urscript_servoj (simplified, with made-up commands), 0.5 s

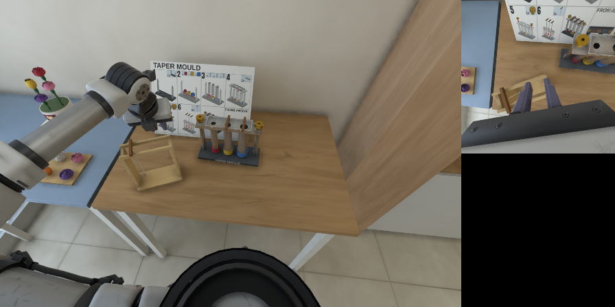R joints -92 97 84 115 97 73 -42, 697 272 1023, 41 11 -90, 28 -96 2, 25. Torso joints 676. Base. Head 6 50. Camera 247 8 1463, 64 7 -77, 10 -99 0
servoj([-1.6096, 1.6923, 1.4635, 2.0042, 1.6900, 1.2703, -0.7256])
rq_move(197)
set_torso([0.676])
set_base([0.000, 0.000, 0.0000])
set_head([0.1016, 0.8721])

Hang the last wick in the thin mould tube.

servoj([-1.7763, 1.6846, 1.4451, 1.9590, 1.6623, 1.2727, -0.6304])
